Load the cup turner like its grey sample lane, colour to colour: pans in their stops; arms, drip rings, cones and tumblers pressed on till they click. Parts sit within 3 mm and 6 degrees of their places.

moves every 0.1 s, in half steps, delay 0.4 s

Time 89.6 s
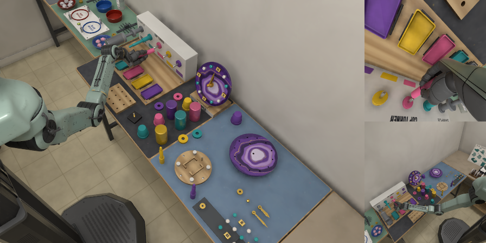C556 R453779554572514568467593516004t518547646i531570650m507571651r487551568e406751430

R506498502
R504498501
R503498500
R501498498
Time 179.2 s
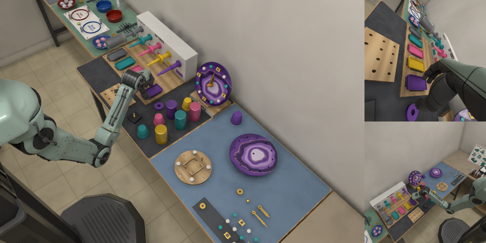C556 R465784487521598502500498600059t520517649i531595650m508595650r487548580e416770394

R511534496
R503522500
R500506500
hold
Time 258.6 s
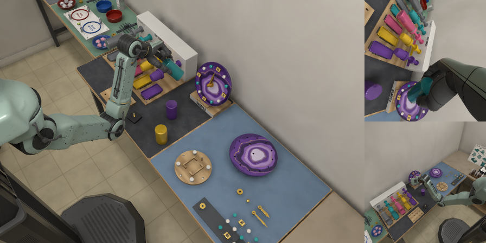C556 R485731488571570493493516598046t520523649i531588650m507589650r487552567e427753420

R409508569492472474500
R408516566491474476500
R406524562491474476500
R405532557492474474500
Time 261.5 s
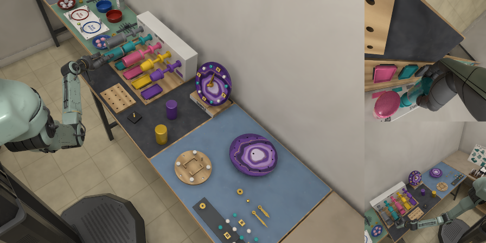C556 R407777545578500563456571555046t520524649i531588650m507589650r487552567e387764411

R538498529
R530500523
R524498518
R530498520
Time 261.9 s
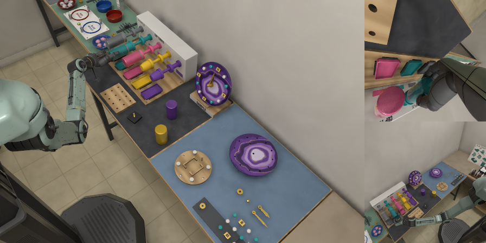C556 R415776551578500563456571555046t520524649i531588650m507589650r487552567e390761417

R533500520
hold
R529498514
hold
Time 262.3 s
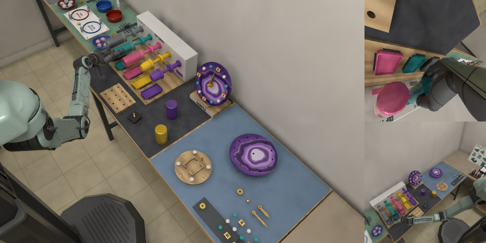C556 R418776554578500563456571555046t520524649i531588650m507589650r487552567e391760419

R528498513
R520498507
R508498499
R504498495
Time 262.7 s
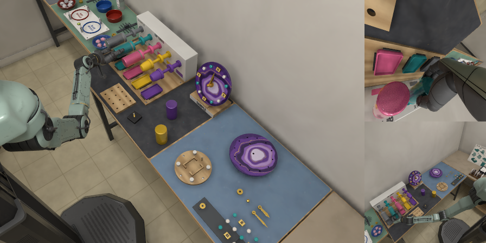C556 R419777554577500563455571555045t519523649i531588650m507588649r487552567e392760419

R499498494501500498500
hold
R501498496
R499498494
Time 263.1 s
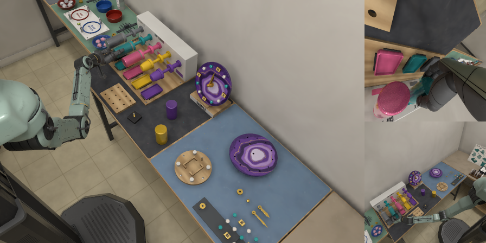C556 R419777554577500563455571555046t519523649i531588650m507588649r487552567e391760418

hold
Rt504540487i498479494m500480493
Rt501514498i499493499m500493499
R499498494t500499500i500501500m500500501
Rm500501500
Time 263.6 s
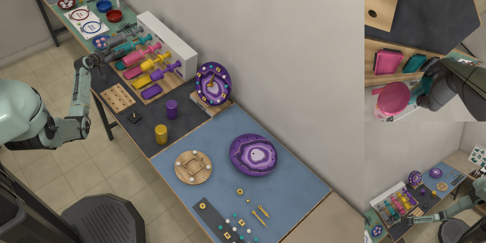C556 R419777554577500564455571555046t519523649i531588650m507589650r487552567e391760418

R501498496
R501498496t500500499i499500500m500500499
Rt500497500i500502500m500501499
Rt500493499i500505499m500505499r500498504
Rt500492500i500509499m501509499r500497507
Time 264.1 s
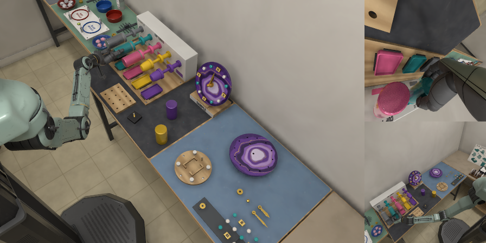C556 R418776553577499564455571555051t519522649i532591650m507592650r487552567e391761418

Rt500492500i499510500m501513500r500497508
Rt500496500i499506500m501507500r500499507
Ri500501500m501501500r500499505
R498500499i500498500m500497500r500500504
R487500490m500496500
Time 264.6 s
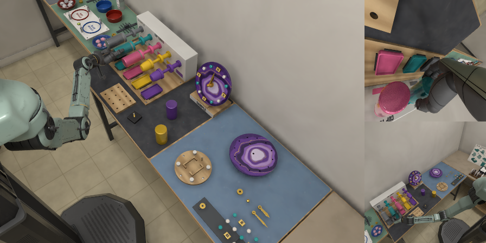C556 R418776553577499563456571555065t519515648i531598650m507599649r487549572e391761418

R473500482499500502500
R464500471500500503500
R463498460501502506500
R482494447499510514500
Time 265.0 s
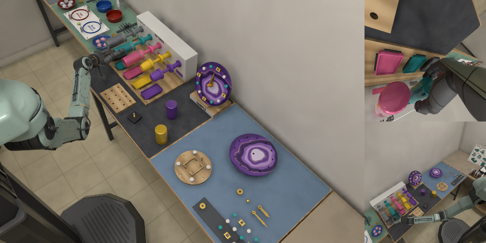C556 R418776553577499563456571555071t519512648i531601650m508602649r487548579e391761417

R505486439498516526500
R527484430496522535500
R542484424494526541500
R548486419493528542500
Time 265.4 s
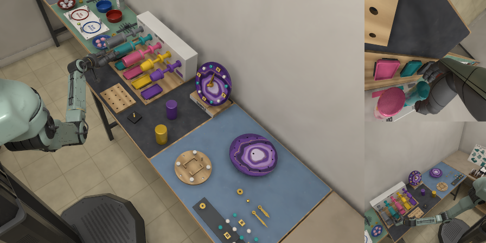C556 R411776545578503563453569555069t519512648i531600650m508600649r487549580e389765410

R554486418492528544500
R558488416492528544500
R562486417491530546500
R567488420491530546500
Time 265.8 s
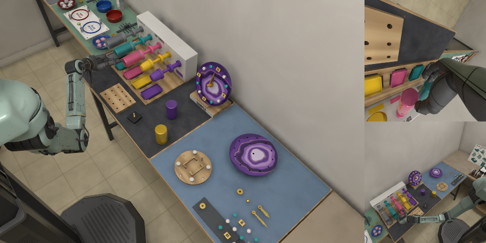C556 R417774529583527549445557562069t519512648i531600650m508600649r487549580e392768404

R572488424492530544500
R579490424493530542500
R584490428495532544500
R590490433496534542500
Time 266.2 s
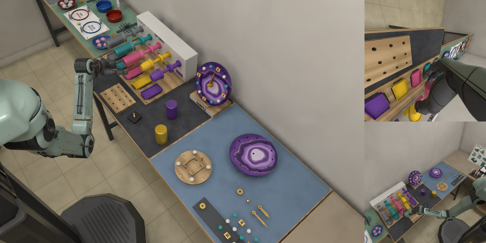C556 R429773509577557530442541570069t519512648i531600650m508600649r487549580e399769401

R598492439496534542500
R602492444497534540500
R602492447500536537500
R603492449501538536500
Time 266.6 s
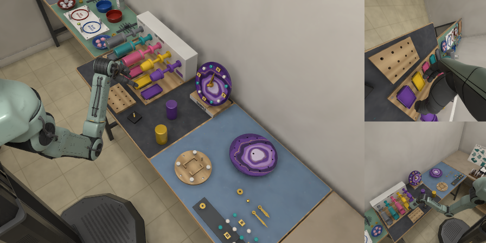C556 R445772492558580513448525581069t519512648i531600650m508600649r487549580e410769400

R603494452502538537500
R602494454505536536500
R595496456506534532500
R578500463506530525500
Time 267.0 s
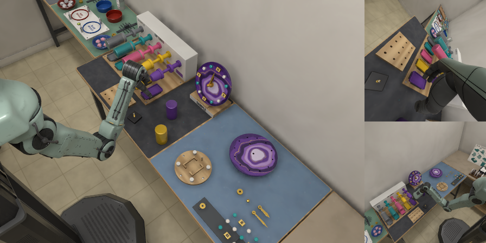C556 R466771479533594500465512593069t519512648i531600650m508600649r487549580e425765399

R555506474504522518500
R528516486501512508500
R510520497
R500514500
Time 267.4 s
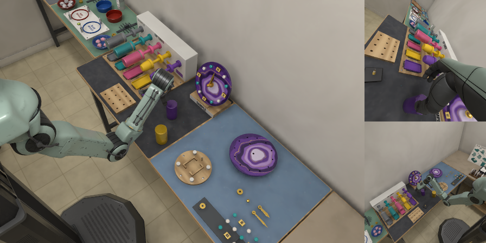C556 R485770470509600498487503599069t519512648i531600650m508600649r487549580e436762397

R497506500500500500500
hold
R500500500
hold
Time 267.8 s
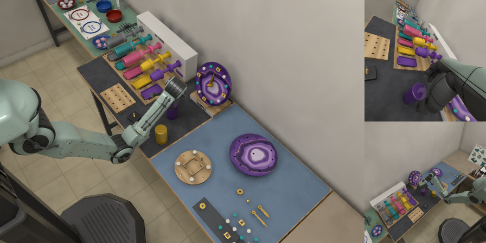C556 R492773467500600500497500600069t519512648i531600650m508600649r487549580e439762394

hold
R500514500500498500500
R500528500
R500542500
R500548500
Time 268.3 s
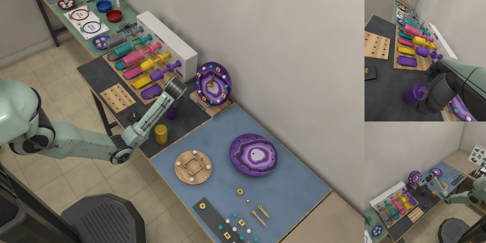C556 R492773467500600500497500600069t519512648i531600650m508600649r487549580e439762394

R500542500
R500530500
R500514500501500498500
hold
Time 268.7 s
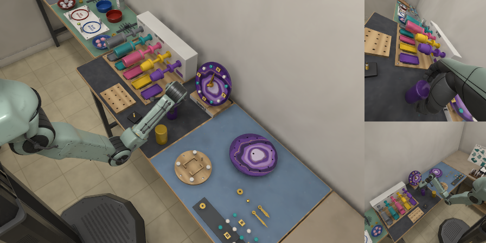C556 R492782467500600500496500600069t519512648i531600650m508600649r487549580e436764392

hold
hold
Rt500503500i500498500m500499500
Rt500506500i500495500m500495500
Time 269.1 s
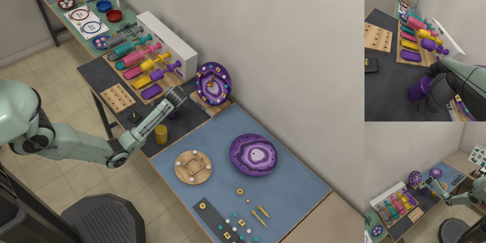C556 R492786467500600500496500600069t519512648i531600650m508600649r487549580e435765391

Rt500509500i500491500m500492500
Rt500511500i500490500m500490500
Rt500511500i500489500m500489500
Rt500505500i500501500m500489500
Rt501507499i499496499m500497499
Rt503528494i499487497m500489496r500500497
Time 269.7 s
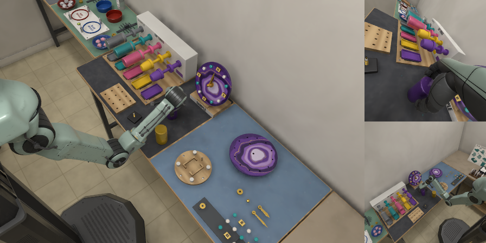C556 R492786467500600500496500600056t519519648i531593650m508594650r487549580e435765390

Rt505546485i498477495m499480492r500500496
Rt505550481i498474493m499477491
R500498500t505551481i497472493m499474491r500500497
R500482500i497471493r500500497
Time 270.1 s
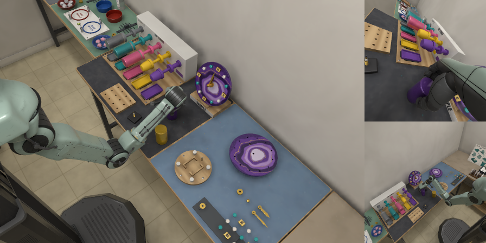C556 R492786467500600500496500600050t519521649i530590650m508590650r487549579e435765390

R497466500501498496500r500500497
R488464503504494485500t505551480r500501497
R475472504505488474500r500501497
R459482504506482462500
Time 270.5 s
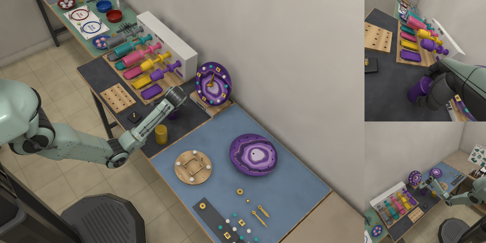C556 R492786467500600500496500600047t520524648i531590650m508589650r487549575e435765391

R446486505508478453500r500501497
R440490503509476452500
R436492502509474452500
R436496502507474450500i497472492r500501499
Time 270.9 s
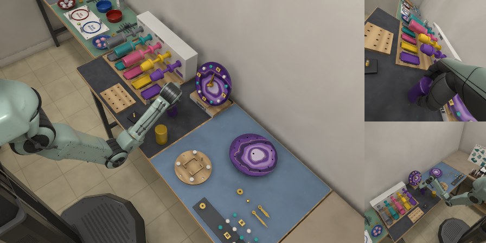C556 R489779467515599504490498599046t520523649i531589650m508589650r487550571e429768389

R439498505507474450500
R438500509507472450500
R440502513506472452500
R444504518506474452500
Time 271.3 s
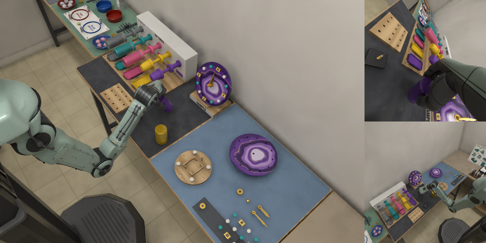C556 R477776469549586516471499596046t520523649i531589650m508589650r487551568e411775380

R446504522507474450500
R445508526510474450500
R447510530510474450500
R448514536512476451500
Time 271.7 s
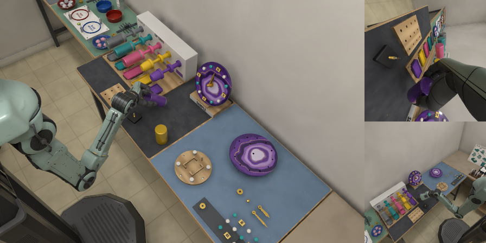C556 R464775472573561532453510588046t520523649i532589650m508589650r487551568e398777366

R450514540514476455500
R460514540512480461500
R475510536510484470500
R496506532508490483500
